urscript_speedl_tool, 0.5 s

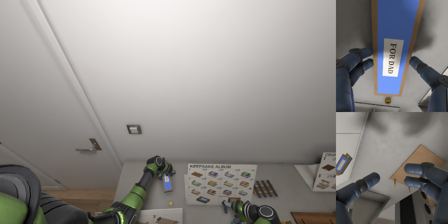R 343 935 145, -24 97 -9, 57 7 -82, 36, tips 0 -27 130, 12 26 130, -12 26 131. L -13 1004 396, 1 100 -1, 99 0 16, 59, tips 0 38 145, 12 -38 147, -12 -38 147. Base. Camera 1043, 0 67 74, 100 0 0

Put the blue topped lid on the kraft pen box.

speedl(in_tool([0.000, 0.000, 0.000, 0.00, 0.00, 0.00]), a=5) # right
rq_move(182) # right
set_thumb([0.000, 0.000, 0.000]) # right
set_index([0.000, 0.000, 0.000]) # right
set_middle([0.000, 0.000, 0.000]) # right
speedl(in_tool([0.000, 0.002, 0.001, 0.00, 0.00, 0.00]), a=5) # left
rq_move(132) # left
set_thumb([0.000, 0.017, 0.002]) # left
set_index([0.000, -0.015, 0.001]) # left
set_middle([0.000, -0.017, 0.001]) # left
set_base([0.000, 0.000, 0.000])
